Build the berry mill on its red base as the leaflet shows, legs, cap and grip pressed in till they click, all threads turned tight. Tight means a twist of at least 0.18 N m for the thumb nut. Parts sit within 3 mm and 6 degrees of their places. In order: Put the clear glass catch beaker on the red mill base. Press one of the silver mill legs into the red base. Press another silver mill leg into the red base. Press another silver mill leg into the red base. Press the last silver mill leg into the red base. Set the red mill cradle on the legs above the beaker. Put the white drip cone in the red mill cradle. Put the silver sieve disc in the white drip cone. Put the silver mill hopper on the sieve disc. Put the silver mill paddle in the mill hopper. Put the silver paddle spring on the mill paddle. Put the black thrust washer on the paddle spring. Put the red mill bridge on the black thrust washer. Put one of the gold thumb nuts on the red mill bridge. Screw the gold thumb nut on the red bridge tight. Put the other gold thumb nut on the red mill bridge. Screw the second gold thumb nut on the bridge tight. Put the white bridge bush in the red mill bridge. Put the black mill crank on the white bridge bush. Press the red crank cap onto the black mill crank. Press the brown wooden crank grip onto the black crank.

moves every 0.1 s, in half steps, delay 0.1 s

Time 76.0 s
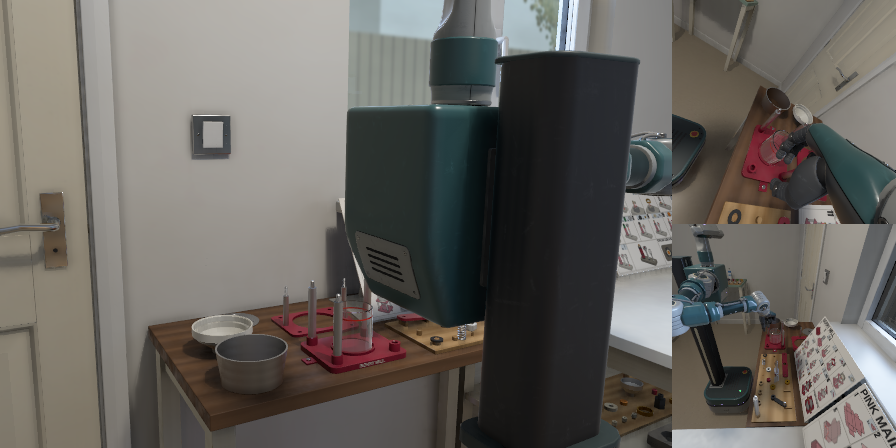C510 R542567518498600498403497476028t515525624i524568626m507568625r490540566l478539559e637516490

R597496547
R597498549
R599498549
R599498549
R597498547502500498500
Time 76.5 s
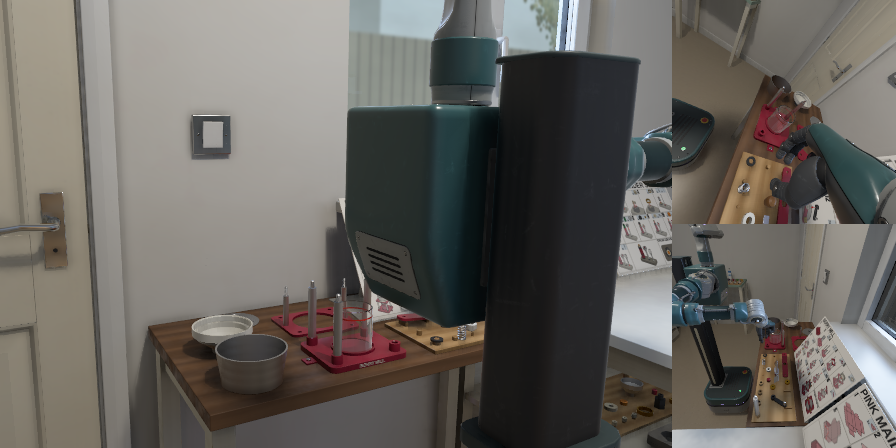C510 R566567531498600498403498476028t515525624i524568626m507568625r490540566l478539559e643512480

R597498549
R597498549
R597498549
R597498547
R597498547502500498500
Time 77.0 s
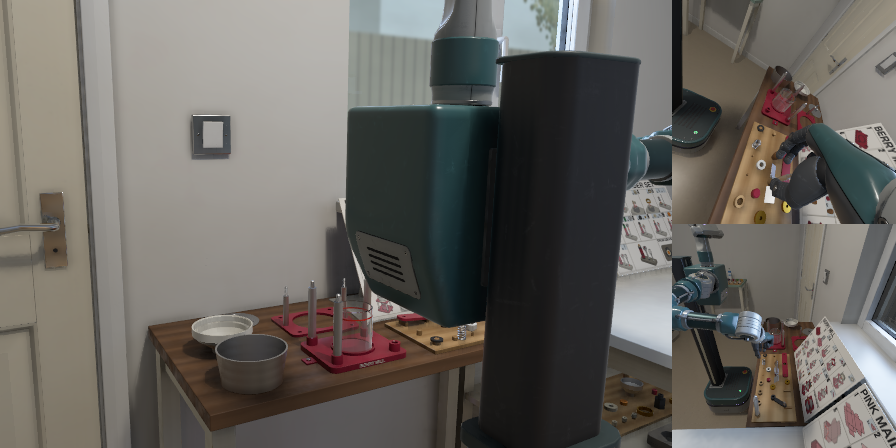C510 R592567544498600499403498476028t515525624i524568626m507568625r490540566l478539559e644511478

R597498549
R597498549
R597498549
R592502546
R582514542501500496500
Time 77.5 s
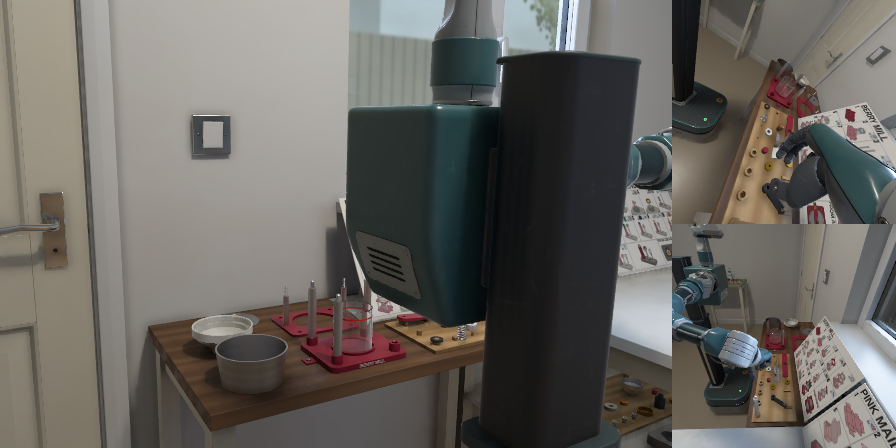C510 R617566557498600499403498476028t515525624i524568626m507568625r490540566l478539559e640515486

R559528529e456516556
R532540513e469510537
R511536502
R502520498
hold
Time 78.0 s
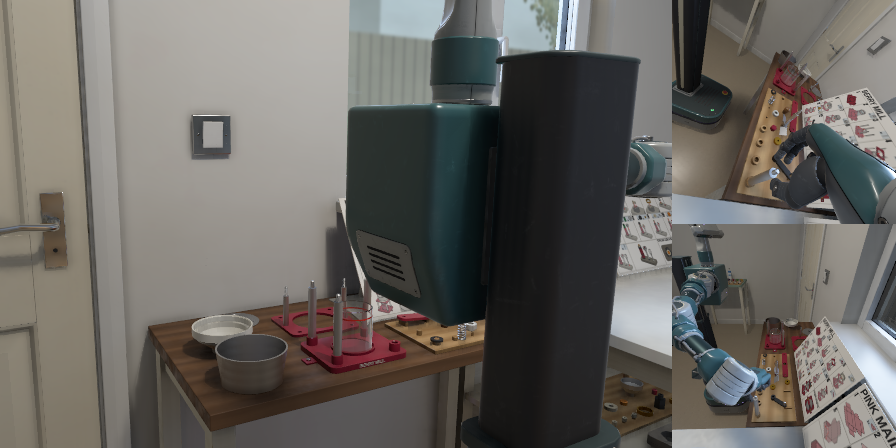C510 R630573564499600500403499476028t515525624i524568626m507568625r490540566l478539559e632518495

R497498496
hold
hold
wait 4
R497498494
hold
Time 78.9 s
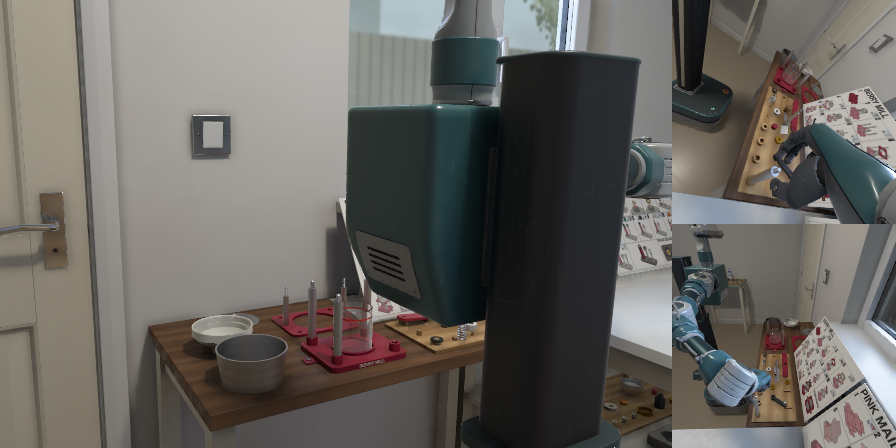C510 R630574564500600500403500476028t515525624i524568626m507568625r490540566l478539559e632519496

hold
hold
R495512497
R494526499
R496532499
R497528496
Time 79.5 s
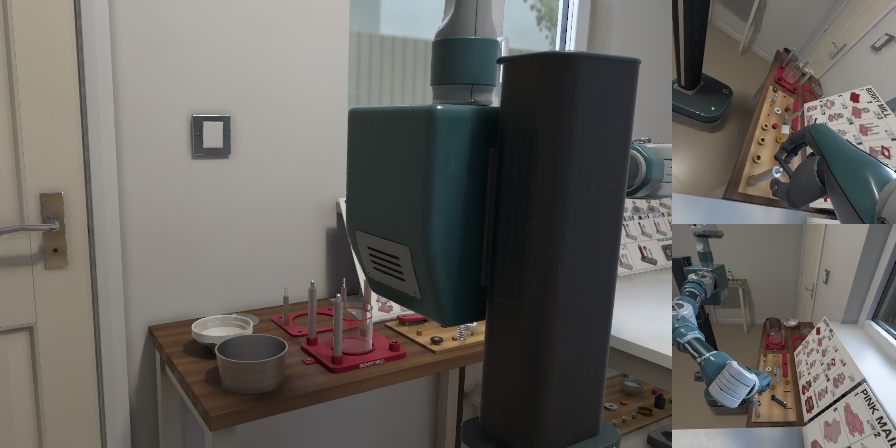C510 R630577564500600500403500476028t515525624i524568626m507568625r490540566l478539559e632519496

R499516494500500500500
hold
hold
hold
Rt500504500i500494500m500495500
R497498496
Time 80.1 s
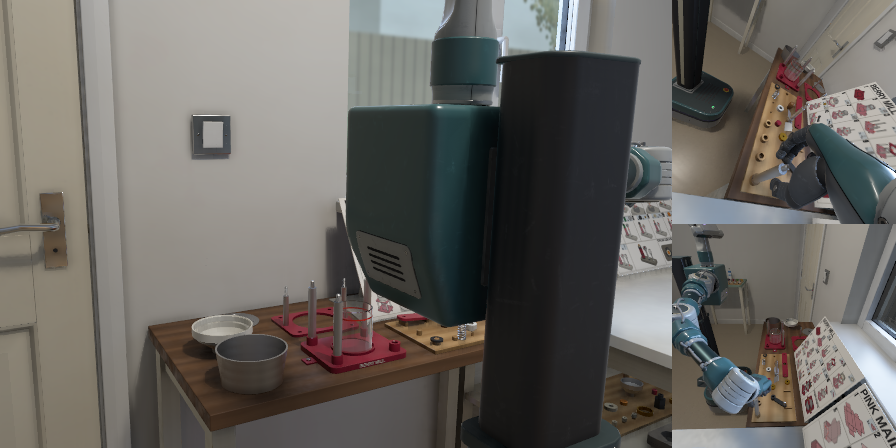C510 R630581564500600500403500476028t515525624i524568626m507568625r490540566l478539559e631521496

Ri500494500m500495500
Rt500503501i500494500m500495500
Rt500503501i500494500m500495500
Rt500504500i500494500m500495500
Rt500506500i500494500m500495500
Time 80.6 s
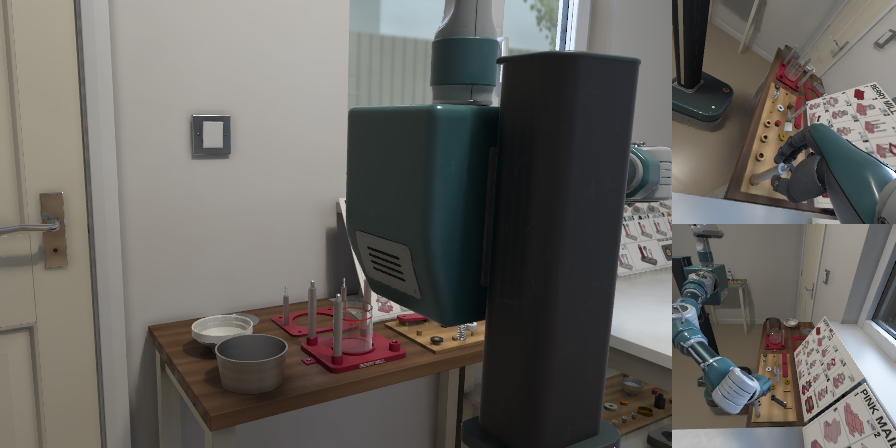C510 R630581564500600500403500476013t515531625i524558626m507560625r490540566l478539559e631521497

Rt500506500i500494500m500495500
Rt500503499i499497499m500499499
Rt500508497i498496498m499497498r500500499l500500499
Rt501514495i498495497m499494497r500500497l501500497
Rt501516495i498493497m499493497
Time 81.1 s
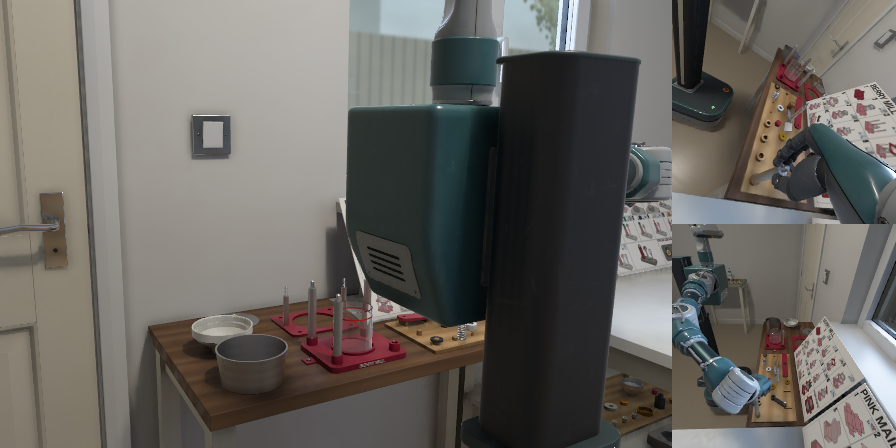C510 R630581564500600500403500476009t515533625i524555626m506558625r490540565l478539559e631521497

Ri498492497m500492497r500500497
Rr500500497l501500498
Rl500500498
Rr500500497l500500498
Rr500500497l500500498
hold
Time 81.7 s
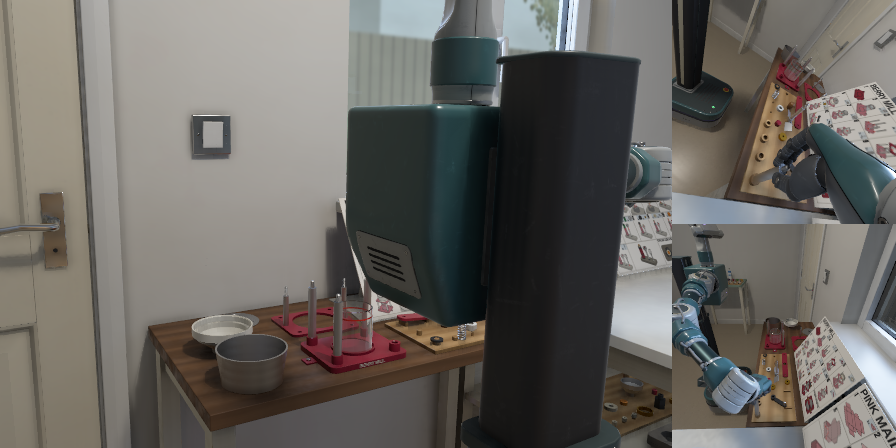C510 R630581564500600500403500476007t515534624i523554626m507557625r490540561l479540555e631521497

R497484494r500501498l500501498
R495458495
R478442487
R449448470i499493497m499492496r500501499l500501499
R420464454
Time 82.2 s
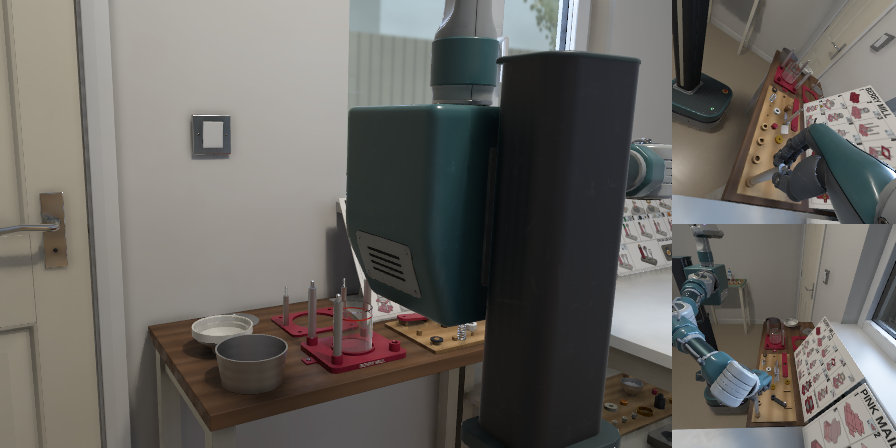C510 R628574563500600500403500476007t515534624i523554626m507557626r490540558l479540552e633518495

R404480444
R396490444r499501499l500501499
R396494444
R396494446
R398494445i498494498r500502499
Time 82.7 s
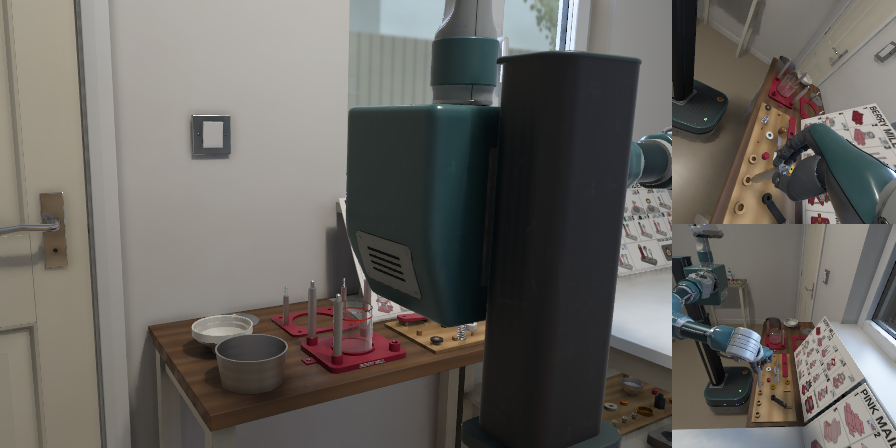C510 R605569551501600500403501475007t515534624i524553625m506557625r490542556l478542551e642513482

R396494446
R396494446
R396494444
R398496443
R398496445
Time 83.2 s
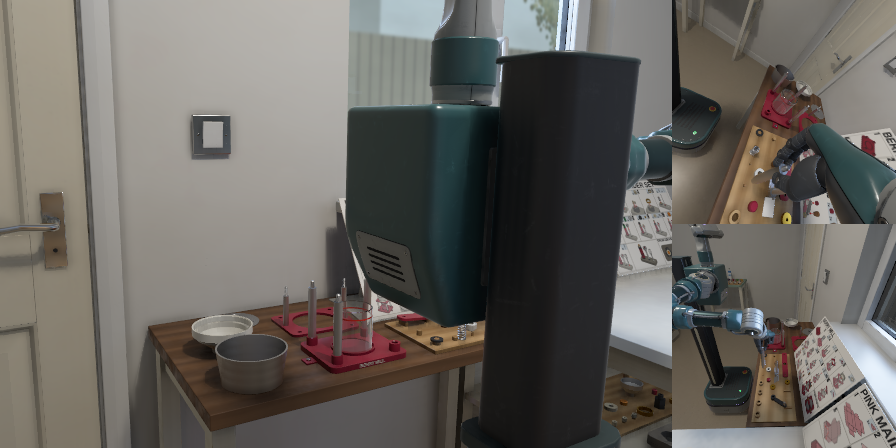C510 R580568538501600500403501476007t515534624i524554625m506557625r490543556l478542551e644511479

R398494445
R398492445
R398494445
R398494445
R398494445e469518547
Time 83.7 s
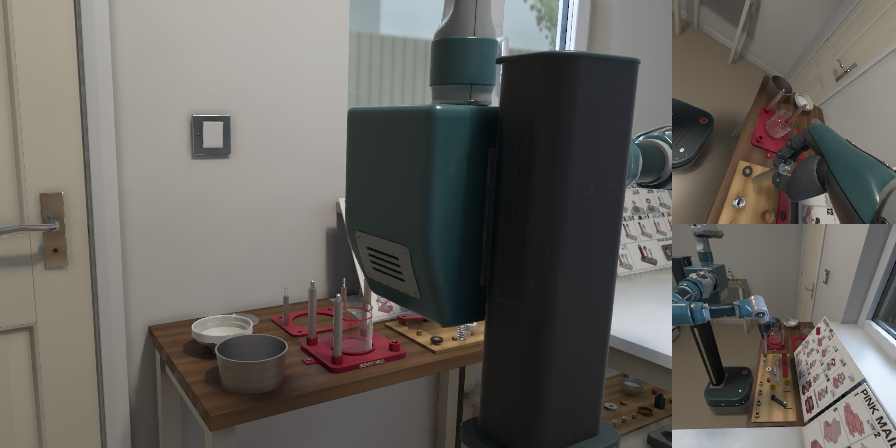C510 R554567525501600500403501476007t515534624i524554625m506557625r490543556l478542551e641514485

R402498447e463516550
R411508451
R433524462
R464540477
R486538490
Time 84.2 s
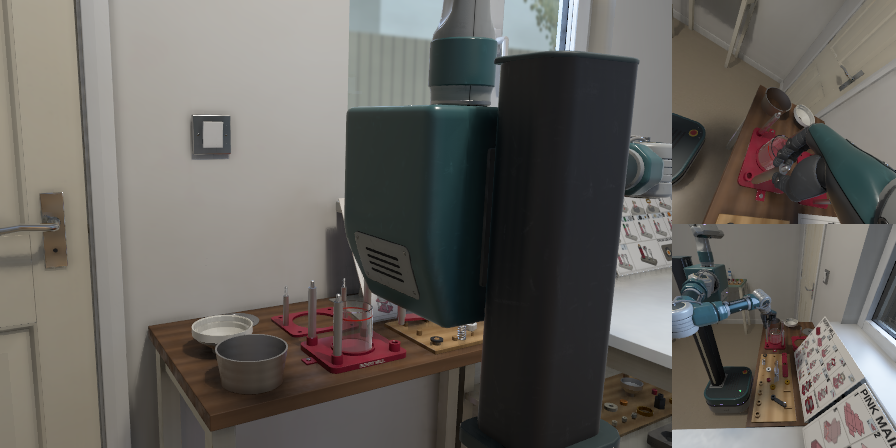C510 R531569513501600500403501476007t515534624i524554625m506557625r490543556l478542551e631519497

R497520494
hold
hold
R500500498
hold
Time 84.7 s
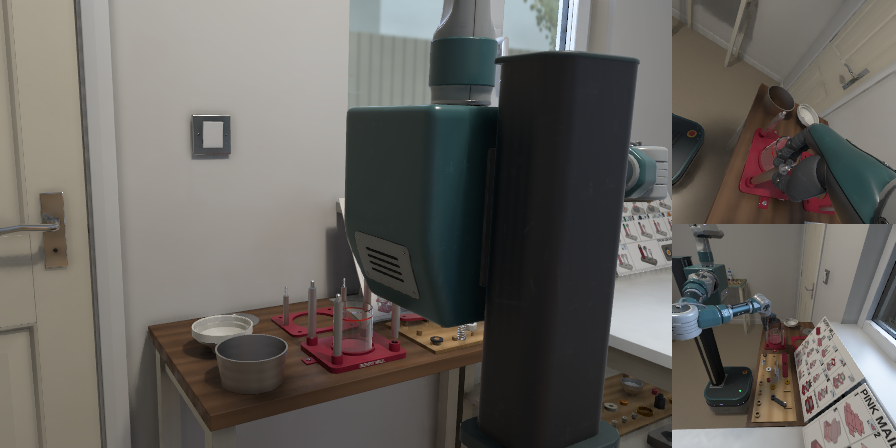C510 R530574512500600500403500476007t515534624i524554625m506557625r490543556l478542551e630521498

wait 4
R500498498
hold
hold
R500500498t500514495
hold
hold
R499504496
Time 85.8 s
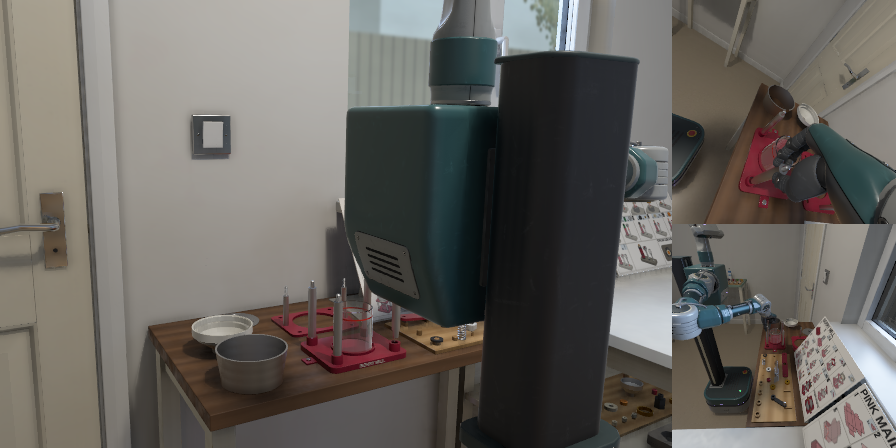C510 R530574512500600500403500476007t515534624i524554625m506557625r490543556l478542551e630521498

R499510494500498502500
hold
R499504496500500502500
R497502496
R499506496
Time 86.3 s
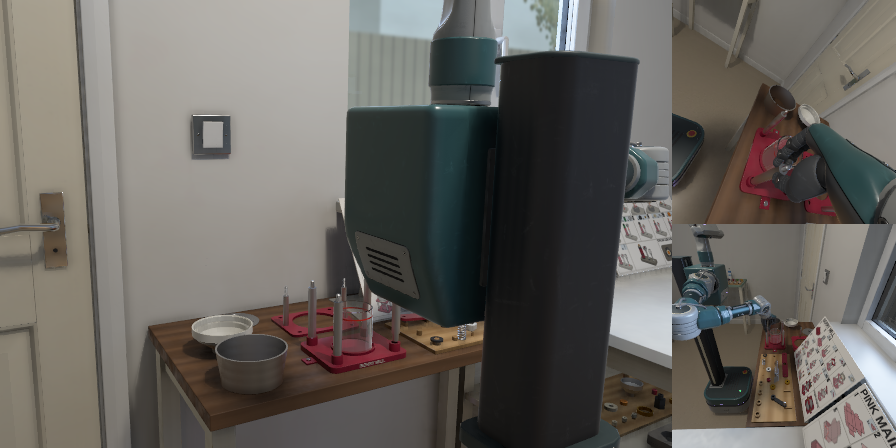C510 R530576512499600500403499475007t515534624i524554625m506557625r490543556l478542551e630521497

R499508496
R500508498
R498506498
hold
hold
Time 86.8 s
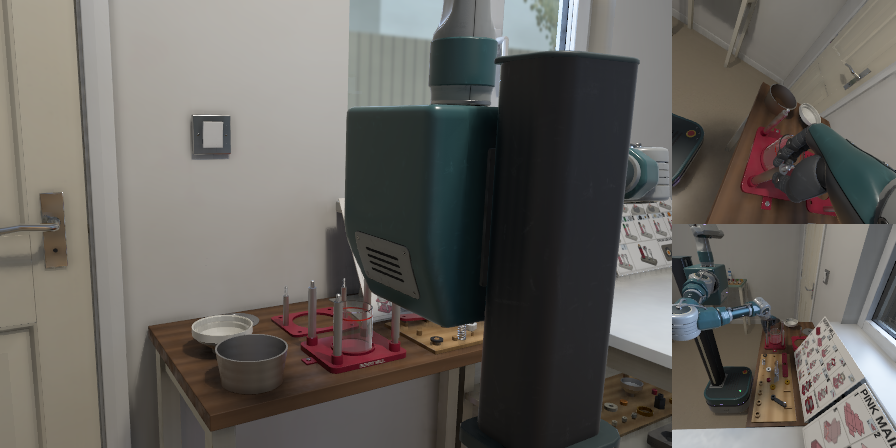C510 R530578512499600500403499475007t515534624i524554625m506557625r490543556l478542551e630521497

hold
R500502498t500521492i498490496m500489494r500500501
R500506498t501526490i497488495m499487493
R500510498t501526489m499486493
R499510496t502526489
R499512496r500500499
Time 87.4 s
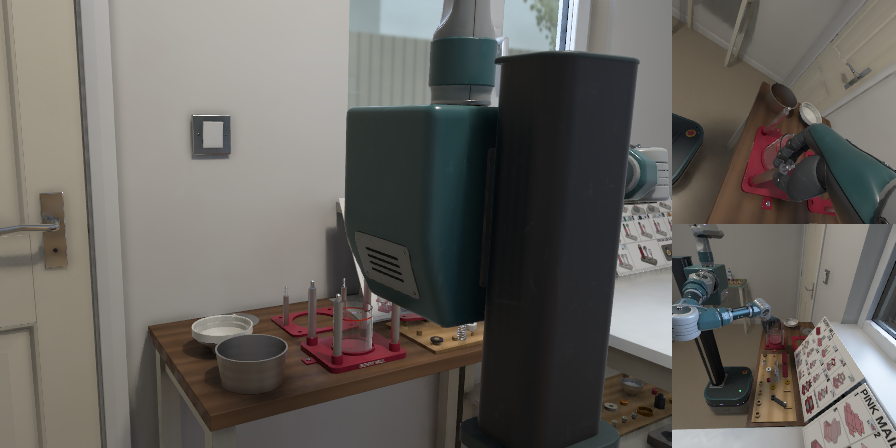C510 R530579512499600500403499475006t514535624i523553625m505557625r490543556l478542551e630522497

R499514496
R500518498
R500522498
R500524498
R500524498t504526489i497487494m500487494
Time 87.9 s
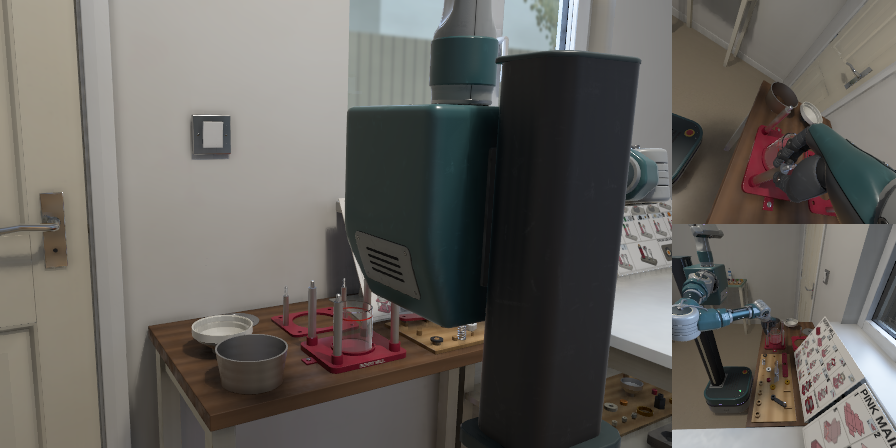C510 R530581512498600500403498475005t514535624i523553625m505557625r490543556l478542550e630522497

hold
hold
R502512500
R502502500
R500496500
R498492498
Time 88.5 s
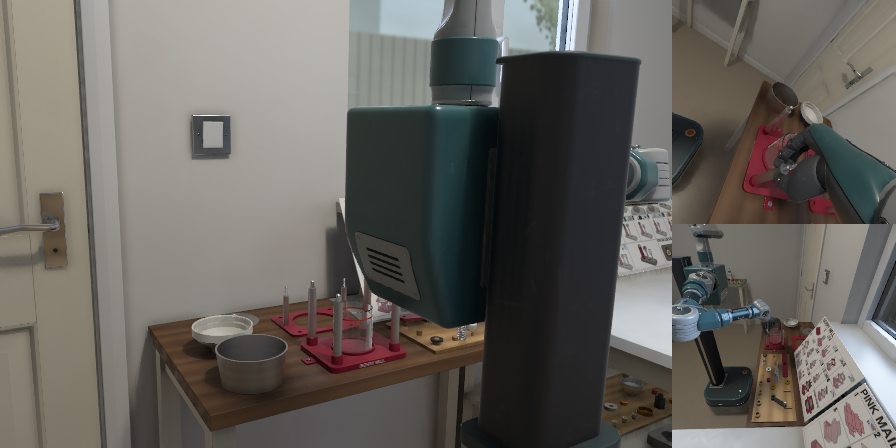C510 R530581512499600500403499475005t514535624i522553625m505557625r490543556l478542550e630522497

R498492498
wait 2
Rt502513496i499493498m500493497
Rt500500499i500499500m500499500
Rt500499500i500501500m500501500
Rt500499500i499502500m500502500
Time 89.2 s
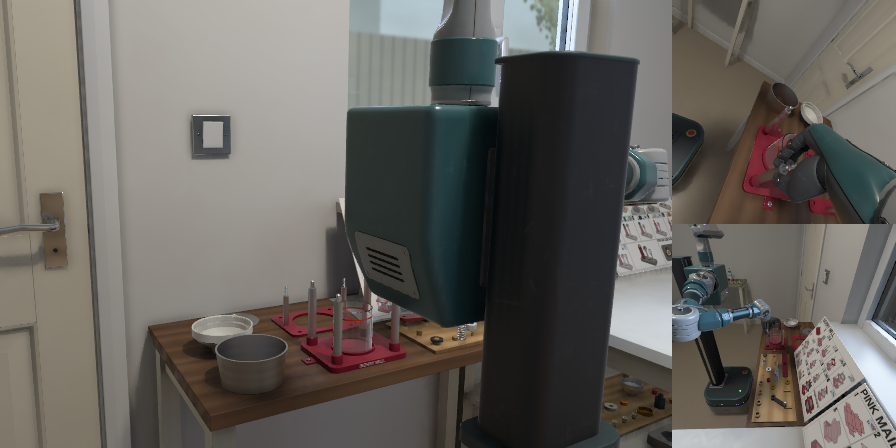C510 R530580512499600500403499475008t515533624i523554626m505558626r490543556l478542550e630522497

Rt500499500i499502499m500502499
Rt500498500i499502500m500503500
Rt500492500i500512500m500508500r500498504l500498503
Ri501513499m501507500r500499503l500499503
Rt501496500i501510499r500498507l501498506
